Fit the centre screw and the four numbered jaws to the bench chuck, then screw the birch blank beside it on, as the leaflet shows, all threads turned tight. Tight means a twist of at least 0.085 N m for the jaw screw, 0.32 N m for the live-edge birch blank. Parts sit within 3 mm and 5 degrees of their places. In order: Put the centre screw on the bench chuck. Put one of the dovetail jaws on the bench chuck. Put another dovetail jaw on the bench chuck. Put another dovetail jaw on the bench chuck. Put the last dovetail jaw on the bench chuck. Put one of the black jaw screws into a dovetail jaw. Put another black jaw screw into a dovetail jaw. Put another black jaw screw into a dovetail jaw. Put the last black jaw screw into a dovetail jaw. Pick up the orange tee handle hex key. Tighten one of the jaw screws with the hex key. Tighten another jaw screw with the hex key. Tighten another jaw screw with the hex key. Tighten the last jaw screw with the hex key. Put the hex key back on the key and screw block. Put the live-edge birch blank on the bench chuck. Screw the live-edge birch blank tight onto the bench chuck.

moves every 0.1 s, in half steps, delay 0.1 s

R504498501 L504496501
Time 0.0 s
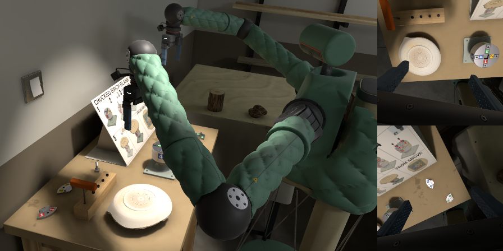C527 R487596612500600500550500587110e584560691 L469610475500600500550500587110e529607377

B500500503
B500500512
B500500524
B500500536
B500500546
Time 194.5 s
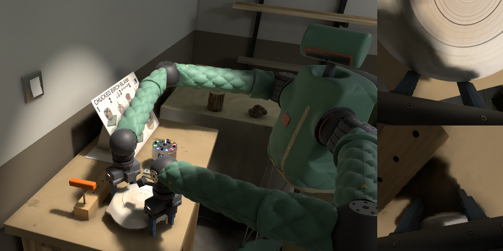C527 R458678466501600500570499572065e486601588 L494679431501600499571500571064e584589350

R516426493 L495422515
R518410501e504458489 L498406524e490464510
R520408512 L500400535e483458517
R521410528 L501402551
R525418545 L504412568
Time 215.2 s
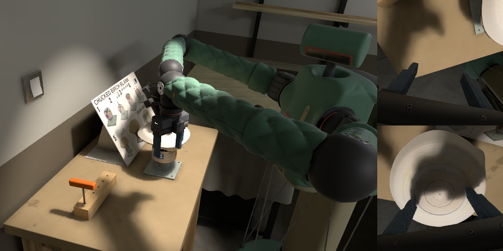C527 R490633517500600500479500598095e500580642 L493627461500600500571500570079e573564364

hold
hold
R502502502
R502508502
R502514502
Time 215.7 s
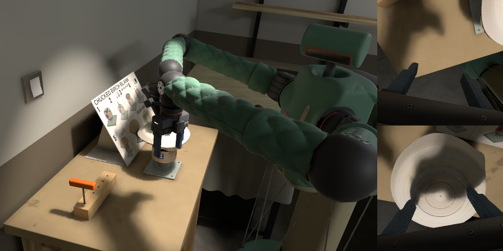C527 R489633517500600500479499598095e500580642 L494626462500600500571500570079e573564363

R504516503
R504514503
R502516502500502500500
R502518502500520498500
R502518502498542498500e498506498
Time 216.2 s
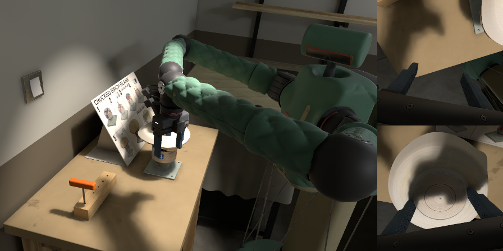C527 R489635517499600500479500598095e500581642 L494626462500600500571500570079e573564364

R502518502498566498500e499502496
R502518502500588500500e498500498
R502518500500596500500e498498498
R502518500500598500500e498498498
R502518500500598500500e498498498
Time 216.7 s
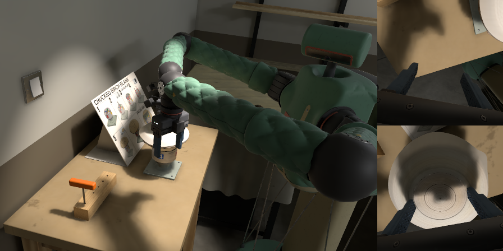C527 R489635517500600500544500590095e500578642 L494627462500600500571500570079e573564364

R502518500498598500500e499498496
R502518500498598500500e499496494
R502518500500598500500e499496496
R502518500500600500500e499496494
R502518500500598502500e499496496
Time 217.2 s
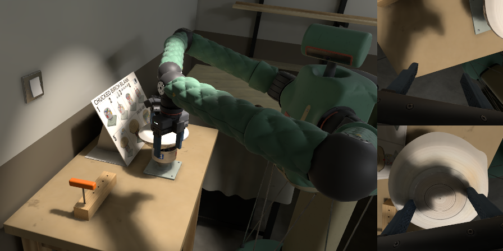C527 R489635517501600500599499516095e502573642 L494627462500600500571500570079e573564364

R502518500500598502500e499496496
R502518502498598500500e501492496
R500518502498598500500
R502518500500598502500
R502518500500598502500
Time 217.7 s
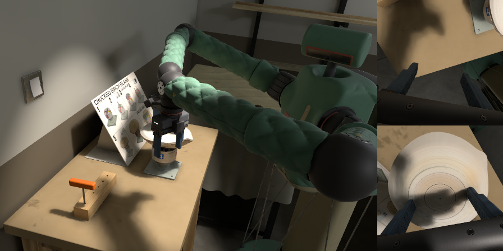C527 R489635517501600500571499430095e503567642 L494626462500600500571500570079e573564364

R500518502500598500500e499490492
R500518502500598500500e501486492
R500518502500596502500e501488494
R502518502500598502500e499490492
R500518502500600500500e500488490
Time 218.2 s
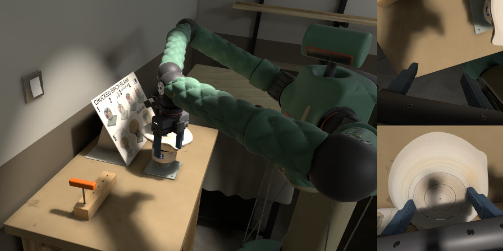C527 R489635517501600500486500401095e505561640 L494627462500600500571500570079e573564364

R500518502500598500500e500488488
R502518502500598502500e500488488
R502518502500598502500e502484488
R502518502500590500500
R501516504500556500500
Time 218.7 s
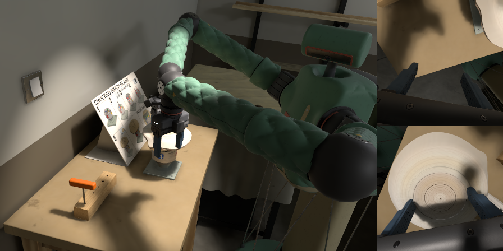C527 R489636516500600500411500454095e507554639 L494627462500600500571500570079e573564364

R501516504500518500500
hold
hold
R501506504
R501496504500496502500
R501488504500472502500
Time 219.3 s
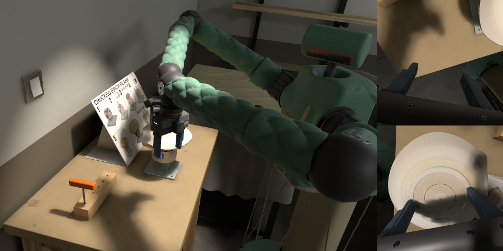C527 R489636516501600500403501478095e508552638 L494627461500600500571500570079e573564364

R504482503500442500500
R504484503500416500500e487526502
R504492503498398502500e486532502
R504498501498390500500e484538501
R502500502500390500500
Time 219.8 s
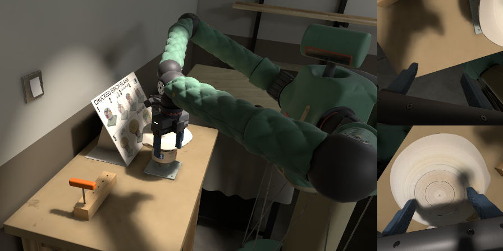C527 R489633517500600500433500426095e507556640 L494626462500600500571500570079e573564364

R502500502500390502500
R502498502500390502500e486536500
R502498502500388500500
R502498500500388500500e486534498
R502498500500402500500
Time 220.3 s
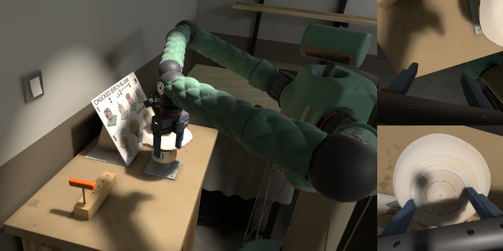C527 R489633517500600500532500405095e504565642 L494626462500600500571500570079e573564364

R504498501500426500500
R502500502500454500500
R502498502
hold
hold
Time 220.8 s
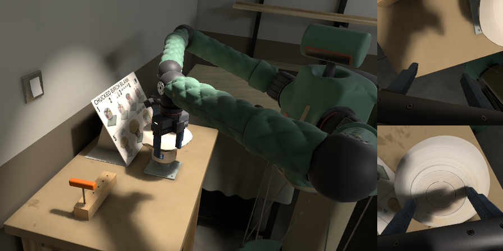C527 R489633517500600500580500440095e503569642 L493627462500600500571500570079e573564364

hold
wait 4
R504504501
R504510501
R502514502
R502516502
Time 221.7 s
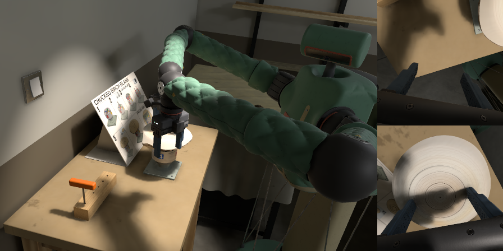C527 R489635517500600500579500439095e502570642 L494627462500600500571500570079e573564364

R504514503
R502518502500502500500e495510495
R502518502498518500500e497504493
R502518502498540500500e497506495
R502518500500566498500e495504493
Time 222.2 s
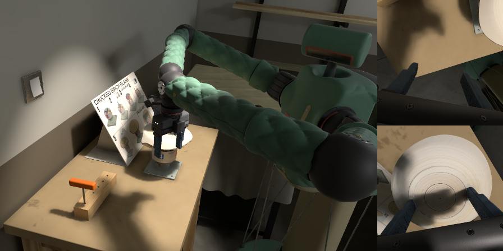C527 R489636517499600499573500432095e503569642 L494626462500600500571500570079e573564364

R500518500500584498500e495500491
R502498502500470502500e496512499
hold
hold
hold
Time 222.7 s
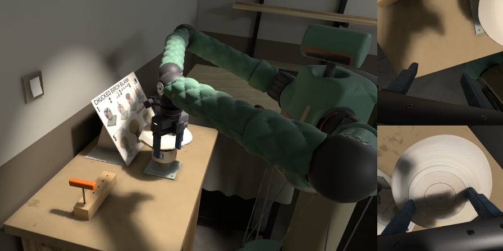C527 R489636517499600500569500428095e503568642 L493627461500600500571500570079e573565364

hold
R505508505500506500500
R503518505500516498500
R504520503500526498500
R504520503500534498500
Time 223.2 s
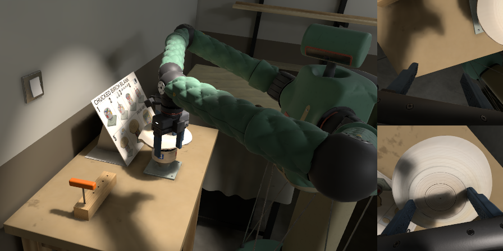C527 R489636517499600499563500423095e503568642 L494626462500600500571500570079e573564363

R504520503500534500500
R504520503500530500500
R502520502500522500500
hold
hold
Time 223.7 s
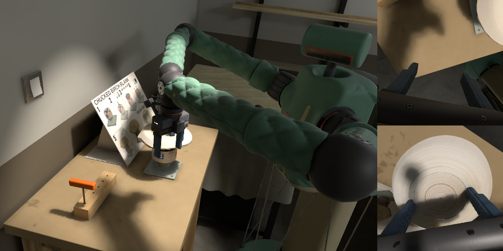C527 R490636517500600500546500411095e503568642 L494627462500600500571500570079e573564364

R502518502500498500500e495508495
R502516502500490500500
R504512503500494500500
R502504502
R504488503
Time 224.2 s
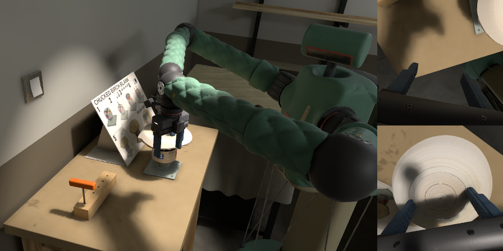C527 R490636517500600500550500413095e503567642 L494627462500600500571500570079e573564364

R505470505
R514450515
R525442529
R539438545
R545440557e532482548
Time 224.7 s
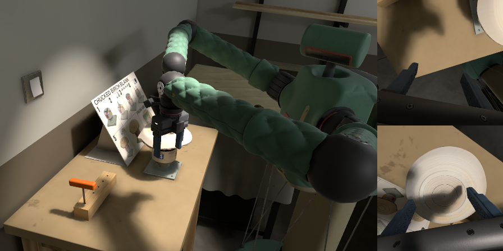C527 R493625521500600500551500414095e506564646 L494626461500600500571500570079e573564363

R546446559e534484551
R542456552e529492544
R530468538 L500500500
R519480522
R509490508
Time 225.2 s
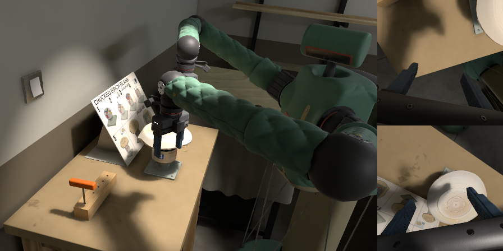C527 R503614534500600500551500414095e516559659 L494626462500600500571500570079e573564363

hold
R502498500
hold
hold
hold
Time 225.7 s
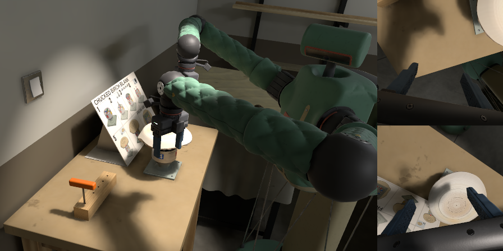C527 R504613535500600500551500414095e517559660 L493627462500600500571500570079e573564364

hold
hold
hold
hold
hold
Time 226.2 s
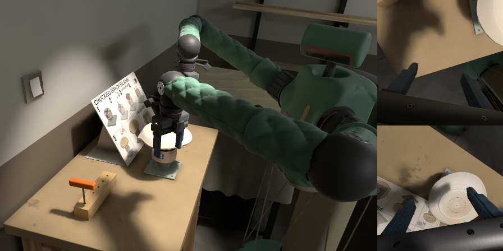C527 R504613535500600500551500414095e517559660 L493627462500600500571500570079e573564363

done
